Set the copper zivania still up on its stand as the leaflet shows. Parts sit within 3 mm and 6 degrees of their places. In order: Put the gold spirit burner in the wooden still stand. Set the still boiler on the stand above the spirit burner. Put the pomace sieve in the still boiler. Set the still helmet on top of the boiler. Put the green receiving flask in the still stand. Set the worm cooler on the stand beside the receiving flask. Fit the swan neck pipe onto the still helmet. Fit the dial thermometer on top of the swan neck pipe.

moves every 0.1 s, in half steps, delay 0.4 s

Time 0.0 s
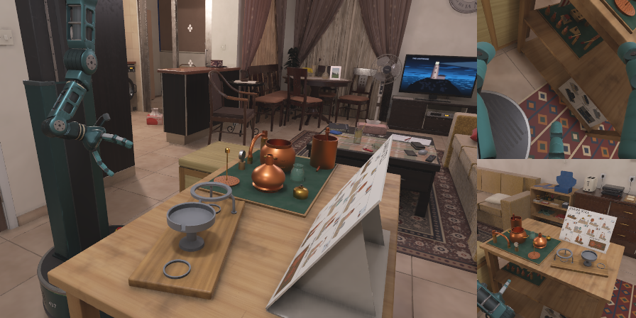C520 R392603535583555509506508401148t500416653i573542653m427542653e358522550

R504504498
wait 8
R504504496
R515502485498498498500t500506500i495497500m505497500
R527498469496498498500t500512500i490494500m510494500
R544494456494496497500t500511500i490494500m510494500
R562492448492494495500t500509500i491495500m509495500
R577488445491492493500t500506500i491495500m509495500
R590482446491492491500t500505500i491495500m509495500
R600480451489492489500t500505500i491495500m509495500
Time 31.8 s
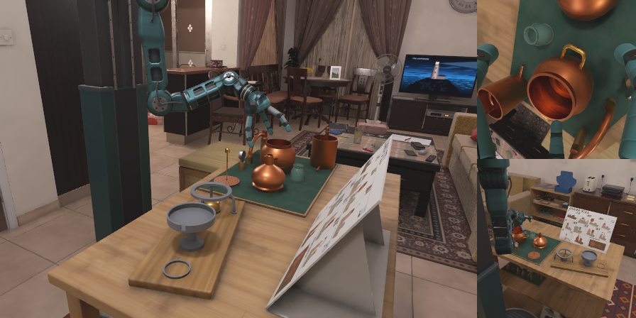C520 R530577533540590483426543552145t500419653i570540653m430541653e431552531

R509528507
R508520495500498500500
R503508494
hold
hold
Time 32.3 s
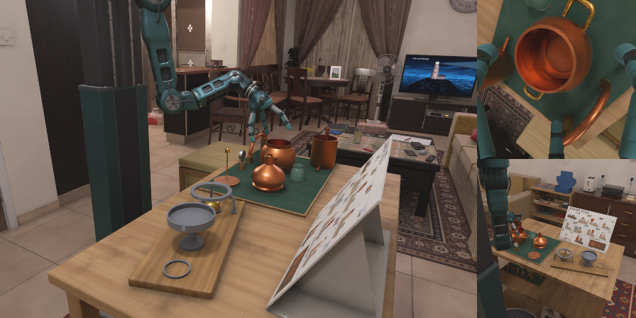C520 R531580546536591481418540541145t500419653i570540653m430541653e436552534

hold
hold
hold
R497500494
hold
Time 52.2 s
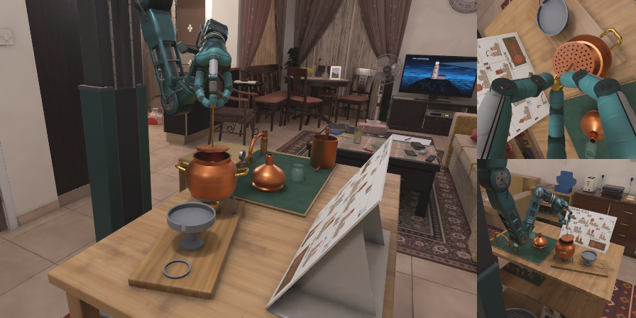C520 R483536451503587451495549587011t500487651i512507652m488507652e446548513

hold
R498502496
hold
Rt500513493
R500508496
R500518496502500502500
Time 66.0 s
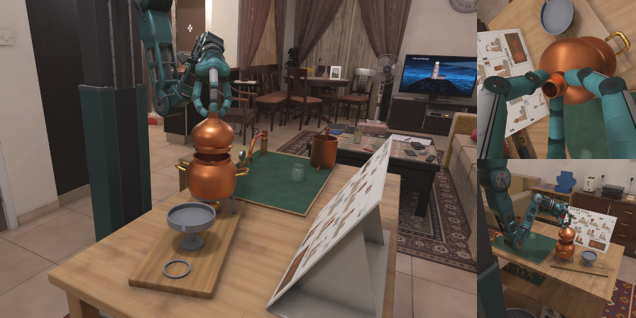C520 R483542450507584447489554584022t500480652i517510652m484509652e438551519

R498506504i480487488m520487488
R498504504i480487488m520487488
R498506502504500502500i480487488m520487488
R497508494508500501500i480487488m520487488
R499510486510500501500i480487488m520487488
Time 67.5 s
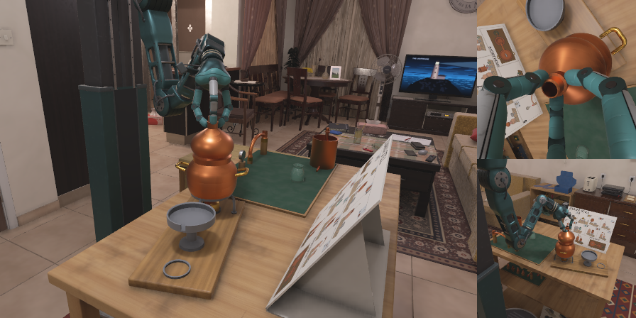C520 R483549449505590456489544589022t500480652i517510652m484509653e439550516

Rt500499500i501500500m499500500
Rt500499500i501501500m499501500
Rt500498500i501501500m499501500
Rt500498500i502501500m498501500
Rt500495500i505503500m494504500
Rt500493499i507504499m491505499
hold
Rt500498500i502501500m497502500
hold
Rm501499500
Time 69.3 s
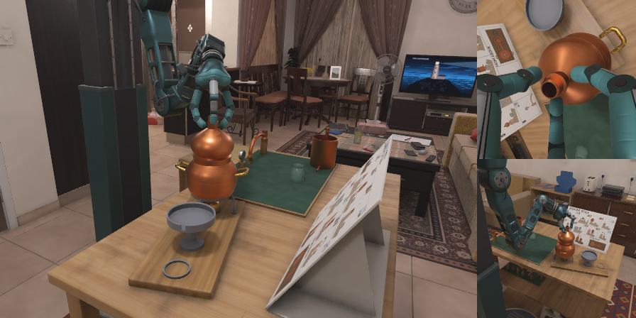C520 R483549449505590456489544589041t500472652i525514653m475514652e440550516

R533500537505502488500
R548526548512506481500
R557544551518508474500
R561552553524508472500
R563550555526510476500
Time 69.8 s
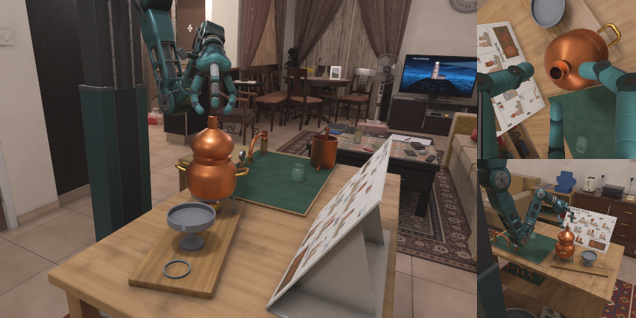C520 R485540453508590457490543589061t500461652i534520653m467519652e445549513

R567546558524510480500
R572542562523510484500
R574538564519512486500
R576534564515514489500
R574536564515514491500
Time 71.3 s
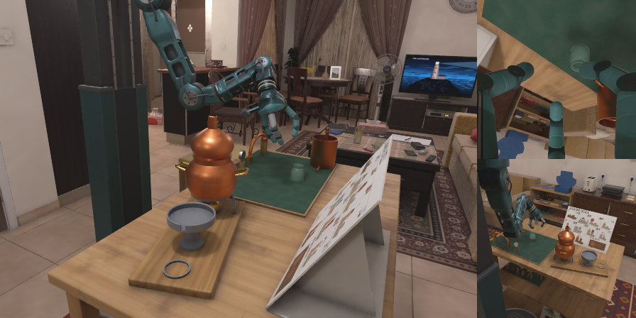C520 R541576505540591494532492595062t500461652i534520653m466519652e460545526

R508536503
R502518498
hold
hold
hold
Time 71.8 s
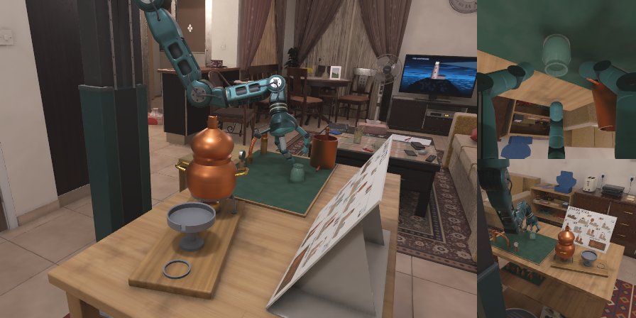C520 R551592514543590504536479591062t500461652i534520653m466519652e465543527

R498502496
R500508496
R502516496500502500500
R508526497
R510538497
R510544497502500500500
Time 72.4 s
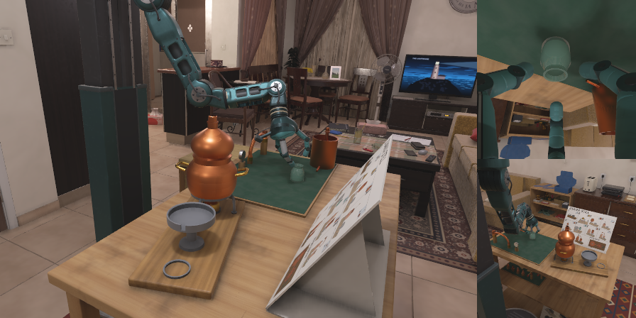C520 R551594514544590504536478591062t500461652i534520653m466519652e465543527

R508542497
R506532499
R504522500
R500514498
hold
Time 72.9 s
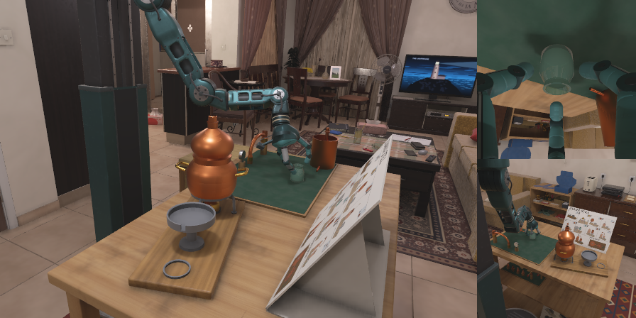C520 R554601513543590504537478590062t500461652i534520653m466519652e467541527

hold
hold
hold
hold
hold
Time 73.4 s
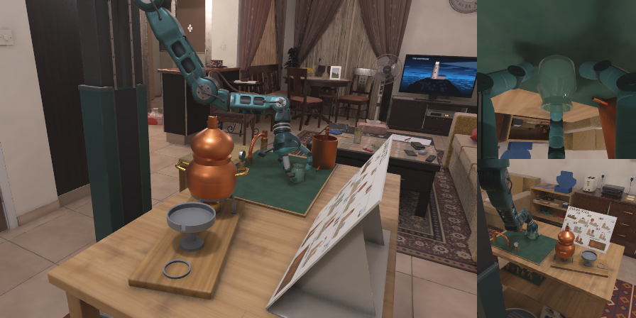C520 R555606514544590504537478590062t500461652i534520653m466519652e469540527

R498500498
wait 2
Rt500503500i497498500m502499500
Rt500505500i495497500m504498500
hold
Rt500505500i495497500m504498500
Rt500505500i495497500m504498500
Rt500505500m504498500
Rt500505500i495497500m504498500
Rt500499500i500500499m504498500
Rt500502499i497498498m502499499
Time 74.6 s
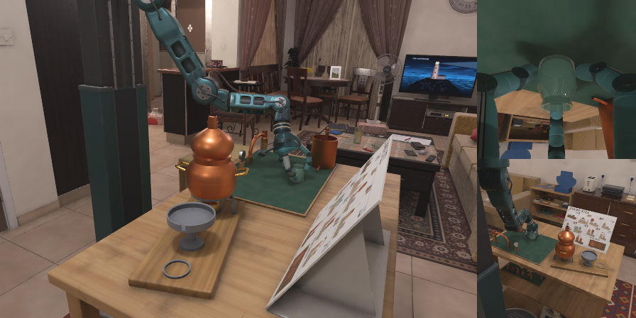C520 R555606514544590504537478590050t500467652i529517653m470517652e469540527

Rt500506498i492496497m506497498
Rt500510497i488493496m509495496
Rt500510497i488493496m510494496
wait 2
R498486498
R498470498
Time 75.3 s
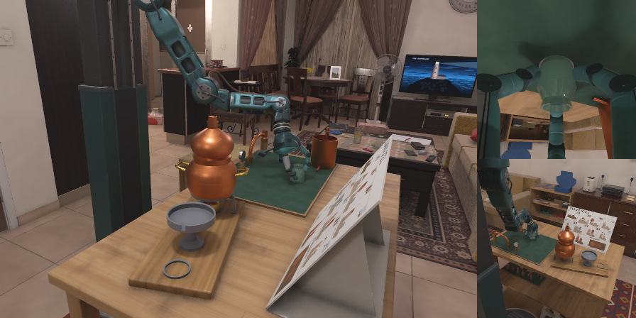C520 R555606514544590504537478590043t500470652i526515652m474515652e469540527

R499454494
R499444484
R504440457
R508444429
R506450409
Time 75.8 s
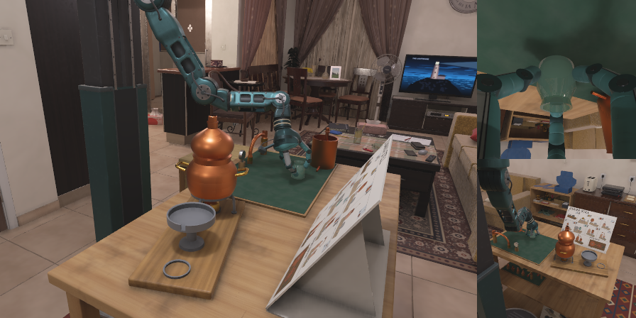C520 R555600513544590504537478590043t500470652i526515652m474515652e468541527

R499456402
R489462399
R483464397
R475468398
R471472400
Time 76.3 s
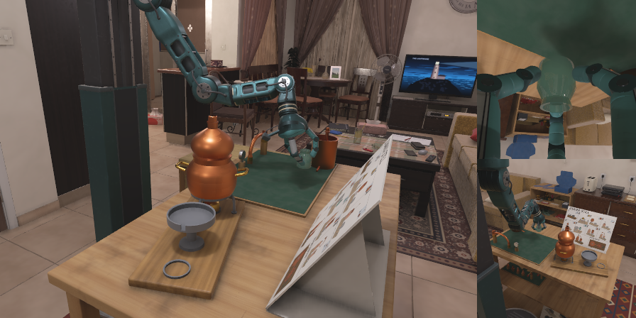C520 R556586495543590504537478590043t500470652i526515652m474515652e471538519

R465476401498502500500
R459480401
R455482400
R453484402
R449486404
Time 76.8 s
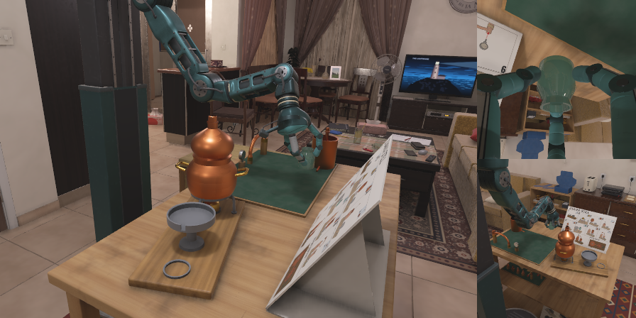C520 R550577469543590504537478590043t500470652i526515652m474515652e471535506

R448488406
R446492406
R444494407
R442492407
R440494409
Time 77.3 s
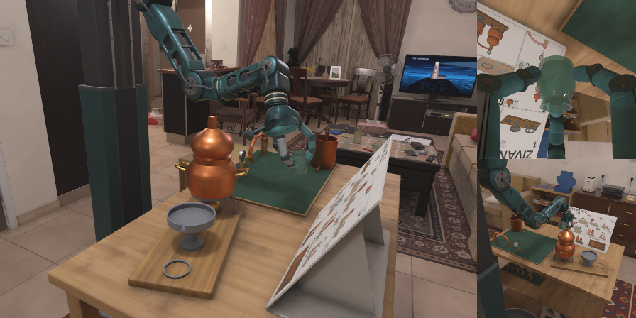C520 R538573445544590504537478590043t500470652i526515652m474515652e468533496

R438492411498500502500
R436492411
R432490414
R430490416
R429488418
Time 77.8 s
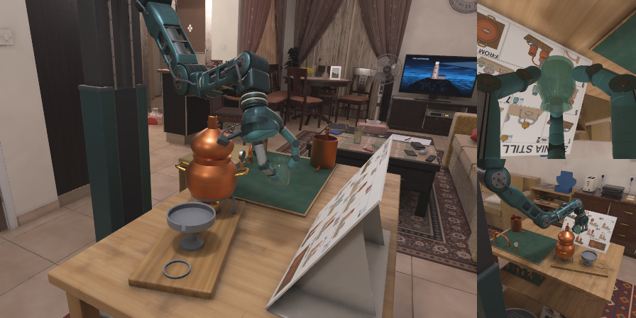C520 R521570419543590503537479590043t500470652i526515652m474515652e461527480

R425486420
R419482427
R416480431i490492497
R412478439i490492497m509494497
R411474448i490492496m509494497
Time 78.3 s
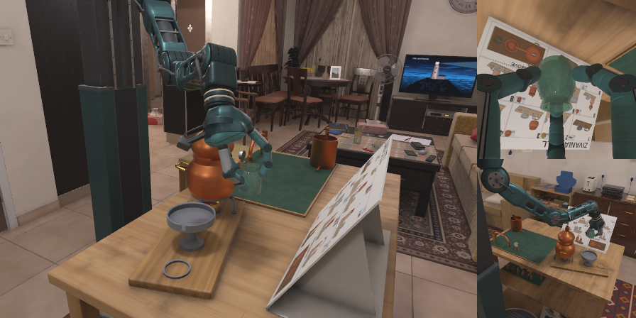C520 R504566399543590503538479590043t500470652i526515652m474515652e455520469

R418476463i489492496m509494497
R427478474i489492496m509494497
R446484485i490492496m509494497
R465488489i490492496m509494497
R483498491i490492496m509494497
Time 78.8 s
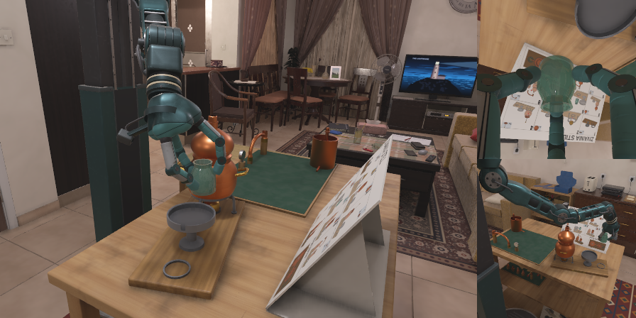C520 R480559385543590503538479590043t500470652i526515653m474515652e444512459

Ri490492496m509494497
Ri490492496m509494497
R501504492i490492496m509494497
Ri490492496m509494497
Ri490492496m509494497
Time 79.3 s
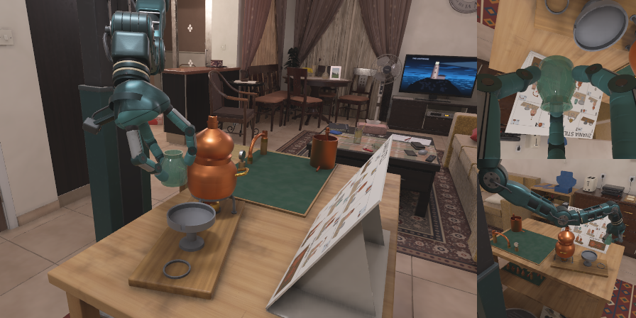C520 R470555383543590503538479590043t500470652i526515653m474515652e437512457

R501512492i490492496m509494497e512530517
R501526492i490492496m509494497e512544517
R501540492i490492496m509494497e512558517
R501552490i490492496m509494497e510566517
R501554490i490492496m509493497e510568517
R499552492i490492496e510568519
R499544492i490492496m509493497e510564517
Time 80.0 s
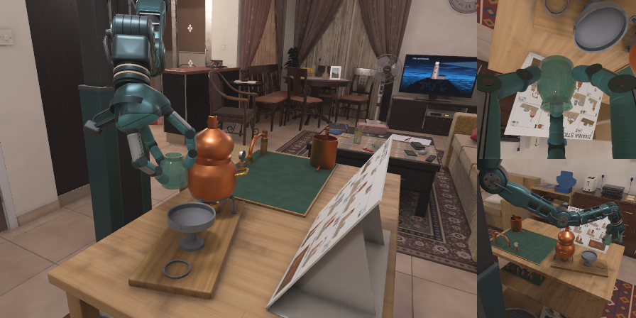C520 R470558384543590503538479590043t500470652i526515653m474515652e438516458

R499540492i490492496m509493496e510562517
R501540492i490492496m509493496e510562517
R501544492i490492496m509493496e510562517
R501542492i490492496m509494497e509560515
R499542492i490492496m509494497e509560515
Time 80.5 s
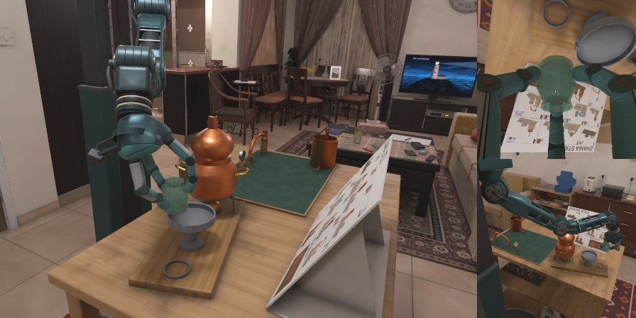C520 R470571384543590503538479590043t500470652i526515653m474515652e438527458

R499540492i490492496m509493497e509560515
R499540492i490492496m509493496e509560515
R499532492i490491496m509493496e509558513
R501520492i490491496m509493496e509548513
Ri490491496m509493497
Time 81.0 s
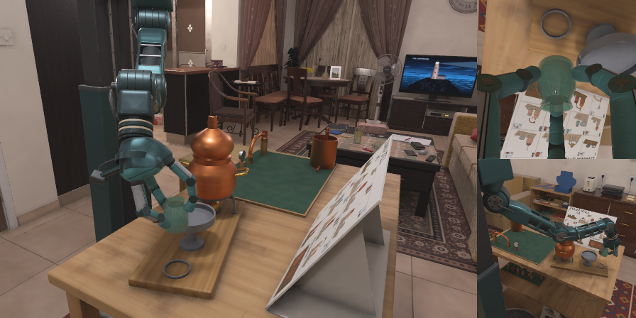C520 R470581384543590503538479590043t500470652i526515653m474515652e438538458

Ri490491496m509493497
Ri490491496m509493497
Ri490491496m509493496
Ri490491496m509493496
R499514492i490491496m509493496
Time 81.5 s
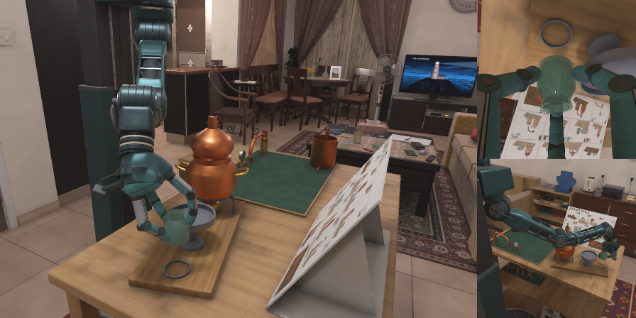C520 R470586383543590503538479590043t500470652i526515653m474515652e438543458

R499526492502500502500i490491496m509493496
R499538490i490491496m509493497
R499544488i490491496m509493497
R499546488500498502500i490491496m509493497
R499546490i490491496m509493496
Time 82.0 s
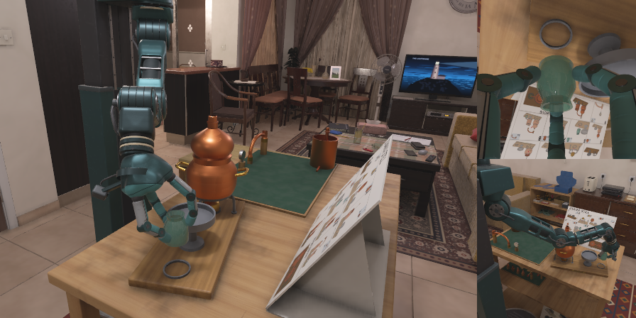C520 R470588384542591503538479590043t500470652i526515653m474515652e438543458

R499542490502500502500i490491496m509493496
R499538490i490491496m509493496
R501524488i490491496m509493496
R501514488i490491496m509493497
Ri490491496m509493497
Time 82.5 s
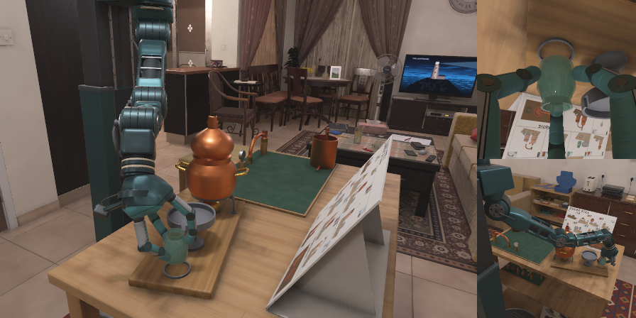C520 R469599383541591505538478590043t500470652i526515653m474515652e438543458

Ri490491496m509493497
Ri490491496m509493496
Ri490491496m509493496
Ri490491496m509493496
R501508488i490491495m509493496
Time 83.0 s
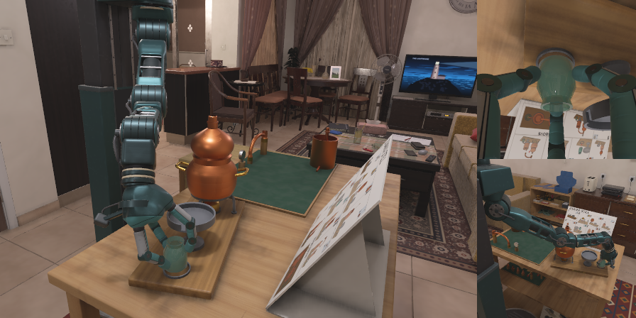C520 R469601383541591505538478590043t500470652i526515653m474515652e438542457

Ri490491495m509493496
Ri490491496m509493497
Ri491491496m509493497
Ri491491496m509493496
R503508490i491491496m509493496
R503514490498500500500i491491496m509493496
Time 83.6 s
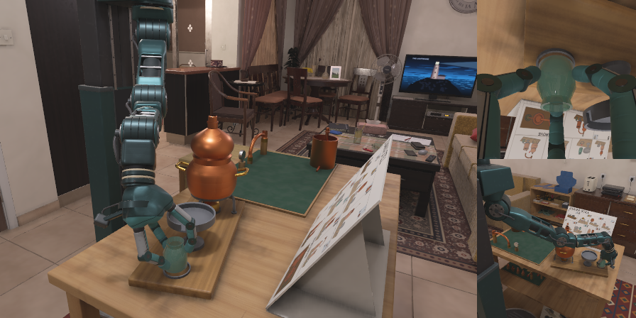C520 R469601383541591505538478590043t500470652i526515653m474515652e438542457

R503518490t500510497i490491496m509493497
R503518488i491491496m508493497
R503516488i491491496m508493497
Ri490491496m509493496
Ri490491496m509493496
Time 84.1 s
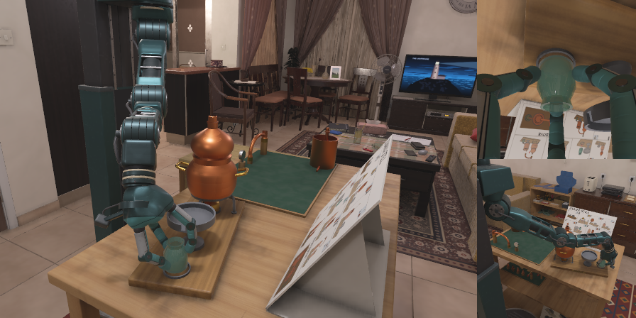C520 R469602383541591504538479590043t500470652i526515653m474515652e438543458

Ri490491496m509493496
Ri490491496m509493497
Rt500506498i494494498m506495498
Rt500501500i498499500m501499500
Rt500499500i501500500m499500500
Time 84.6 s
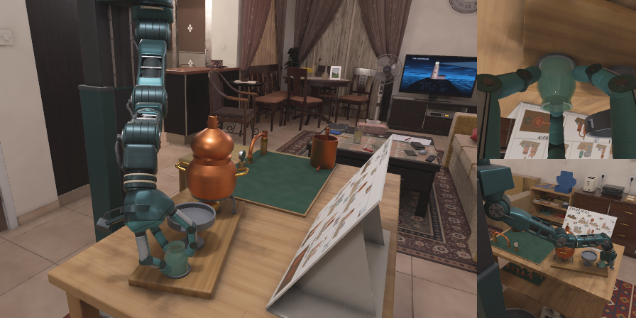C520 R470604383541591504538479590043t500470652i526515653m474515652e438542457

Rt500499500i501501500m499501500
Rt500498500i502501500m498501500
Rt500498500i502501500m498501500
Rt500495500i505503500m496503500
hold
Ri503502499
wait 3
